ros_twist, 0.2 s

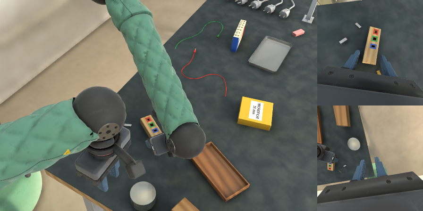R 892 -92 198, -3 0 -100, -6 -100 0, 28. L 888 166 22, -52 39 -76, 60 80 0, 59. Camera 1133 -367 811, -29 61 -74, 90 44 2

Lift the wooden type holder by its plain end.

right_twist: {linear: {x: 0.000, y: 0.000, z: 0.000}, angular: {x: 0.00, y: 0.00, z: 0.00}}
right_gripper: {position: 0.028}
left_twist: {linear: {x: -0.002, y: -0.001, z: -0.018}, angular: {x: 0.00, y: 0.00, z: 0.00}}
left_gripper: {position: 0.059}
